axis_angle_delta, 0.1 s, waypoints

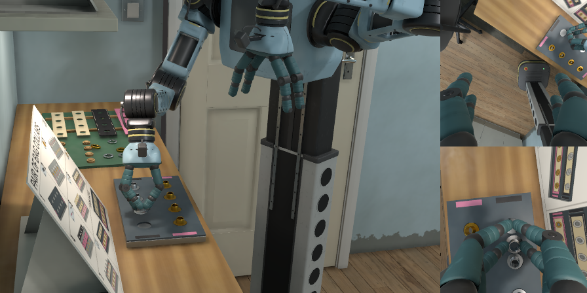R 526 45 925, 24 33 -91, 79 -61 -1, 0, tips 19 -8 130, 19 5 131, -19 16 131, -19 -14 131. L 432 291 1209, 0 0 -100, 0 -100 0, 112, tips 19 66 131, 19 -66 131, -19 -66 131, -19 66 131. Base. Camera 1281 969 1494, -69 -64 -34, -69 72 5

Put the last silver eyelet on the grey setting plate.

right position: 1.4 2.8 0.0; rotation: 0.10 -0.11 0.99 4.7; thumb: 0.0 0.2 -0.1; index: 0.0 -0.4 -0.2; middle: 0.0 -0.6 -0.2; ring: 0.0 0.7 -0.2
left position: 0.0 0.0 0.0; rotation: -0.28 -0.93 -0.22 0.1
base: 0.0 0.0 0.0
